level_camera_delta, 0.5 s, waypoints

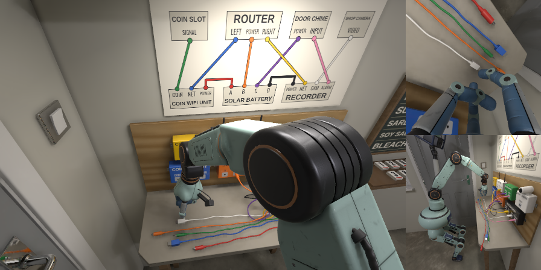R -63 589 398, -15 99 -5, -94 -16 -31, 29, tips 0 29 102, 17 10 147, -16 10 147. Base. Head -8 34. Camera 1428, 0 56 83, 100 0 0

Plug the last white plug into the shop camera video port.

R512557504501496500499t500500500i500500500m500500500 B500500500 E500501
